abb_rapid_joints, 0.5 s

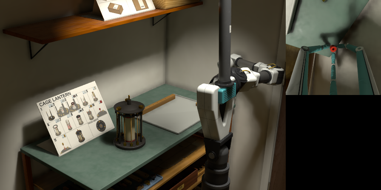R joints 126 108 -120 87 -115 85 -107, 319 -744 17, -1 -28 -96, -2 -96 28, 30, tips 0 -21 199, 19 11 200, -18 11 200. Torso joints 300. Base. Camera -777 1592 1108, 57 -73 -38, -79 -61 0
MoveAbsJ [126.4,107.9,-120.2,87.2,-115.4,85.4,-106.5], vmax, fine, tool0;
g_MoveTo 30.4;
Set_thumb [0.0,-21.5,199.3];
Set_index [18.9,10.9,199.8];
Set_middle [-18.5,11.0,199.5];
Set_torso [299.5];
Set_base [0.0,0.0,0.0];

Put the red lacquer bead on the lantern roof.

MoveAbsJ [126.4,107.7,-120.5,86.2,-114.3,85.3,-107.2], vmax, fine, tool0;
g_MoveTo 21.5;
Set_thumb [0.0,-16.2,200.0];
Set_index [13.9,7.9,199.8];
Set_middle [-14.5,8.0,199.5];
Set_base [-0.1,0.1,0.0];
